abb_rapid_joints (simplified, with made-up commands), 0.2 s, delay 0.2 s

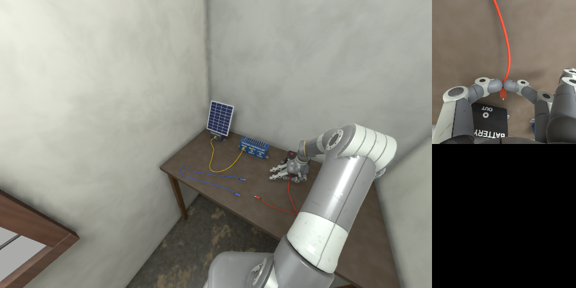R joints 38 44 13 93 -25 50 -108, 589 -290 1006, 3 0 -100, 27 96 1, 1, tips 0 -15 158, 30 119 162, 0 9 160, -30 119 162. Torso joints 893. Base. Camera 24 160 1771, 76 2 -65, 3 -100 0
MoveAbsJ [38.4,43.6,12.8,92.8,-24.9,50.3,-108.2], v10, fine, tool0;
g_MoveTo 0.7;
Set_thumb [0.0,-15.2,158.1];
Set_index [30.3,118.9,162.2];
Set_middle [0.0,8.7,160.4];
Set_ring [-30.3,118.9,162.2];
Set_torso [892.9];
Set_base [0.0,0.0,0.0];

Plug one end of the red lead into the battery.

MoveAbsJ [36.0,51.2,8.7,81.2,-23.2,53.1,-98.4], v300, fine, tool0;
g_MoveTo 0.0;
Set_thumb [0.0,-11.8,155.7];
Set_index [30.3,120.5,160.8];
Set_middle [0.0,3.7,157.2];
Set_ring [-30.3,120.5,160.8];
Set_base [-0.3,0.0,0.0];
